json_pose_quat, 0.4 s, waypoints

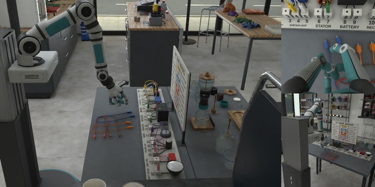R 574 148 83, 52 7 -85, -66 -60 -45, 38, tips 0 28 99, 20 -6 147, 16 21 108, -16 21 108, -19 -6 146. Base. Camera 561 -1636 1022, 6 90 -44, 100 -6 2
{"arm": {"position": [0.574, 0.148, 0.083], "rotation": [0.152, -0.866, 0.421, -0.225], "gripper": 0.038, "thumb": [0.000, 0.028, 0.099], "index": [0.020, -0.006, 0.147], "middle": [0.016, 0.021, 0.108], "ring": [-0.016, 0.021, 0.108], "little": [-0.019, -0.006, 0.146]}, "base": [0.000, 0.000, 0.000]}

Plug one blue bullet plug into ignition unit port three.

{"arm": {"position": [0.557, 0.149, 0.062], "rotation": [0.170, -0.776, 0.584, -0.165], "thumb": [0.000, 0.028, 0.100], "middle": [0.016, 0.022, 0.109], "ring": [-0.016, 0.022, 0.109]}}
